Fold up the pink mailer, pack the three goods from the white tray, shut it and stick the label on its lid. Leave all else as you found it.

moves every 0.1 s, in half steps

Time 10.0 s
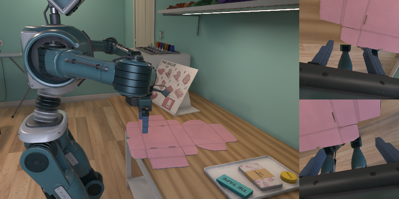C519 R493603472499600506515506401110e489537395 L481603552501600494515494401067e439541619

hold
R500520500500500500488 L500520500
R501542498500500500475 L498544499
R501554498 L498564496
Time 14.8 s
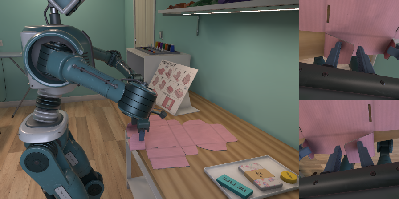C519 R490627496494593536515537408035e491554403 L485627527506593463514462408035e444558612

R494538536 L506538461
R495528522 L502530478
R498514506 L501514493501500498500
R501482486497500500500 L499482514504500501500e501482508
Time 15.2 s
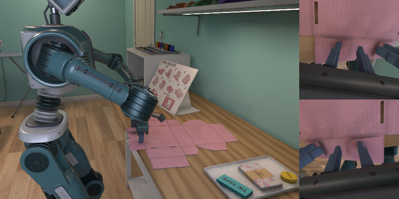C519 R490631500494593537515537408035e492559408 L485631523506593464514463408035e447562607

R504456467491500498500 L495456532508500499500e493466521
R503460456486502486500 L488458542516498490500e485468524
R496480455482502475500 L480478543524496481500e483478520
R494492456481502469500 L480492540526496478500
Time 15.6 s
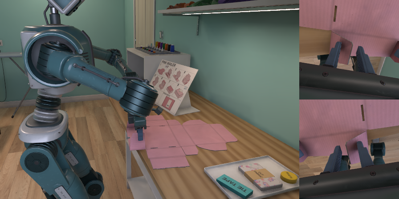C519 R489624491506596526518525405035e492553404 L482625532515596477513475404035e445556612

R496496461484504466497 L484496536526496475497
R498502467487504466500 L489502530523496472500
R499508476490504465496 L492506519521496471494
R501510486492504465500e504522524 L497510513518496468500
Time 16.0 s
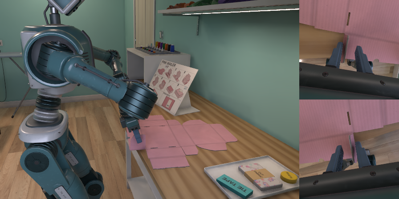C519 R489625484531593517519511402028e492555404 L480625537535593493512488401028e442558613

R504512493494506464496 L501512508517496467496
R505514494495506462500 L502514507517494467500e504532485
R504514495496504463496 L503514505515494466496
R505514497496504463500 L505514504515496466500
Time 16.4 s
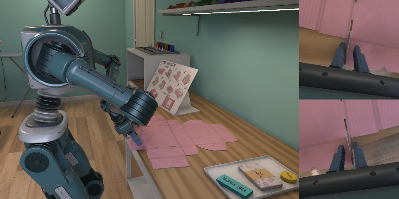C519 R490628483553584513517504402020e492562411 L480628539554584504514496401020e442565609

R504514498497504466500 L502514504513496469500
R503510500499502479500 L502508501508498481500
L502502501
R501500498498500499500 L502500501501500498500
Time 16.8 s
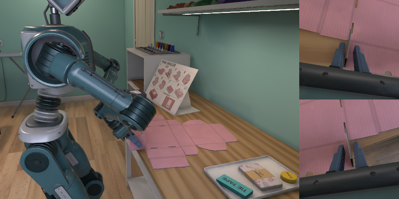C519 R490630483566574511516500401020e491568415 L481630540566574510515500401020e442570607

L500500500
hold
R500500500500500500480 L500500500500500500480
L500500500
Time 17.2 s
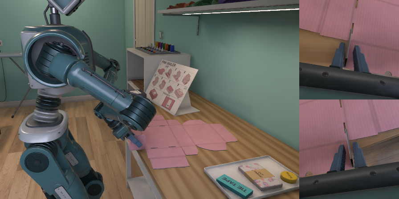C519 R490629483566574510516500401013e491568415 L481630540566574511516500401015e442570607

hold
hold
hold
hold
R501500498500500503500 L502500501500500503500
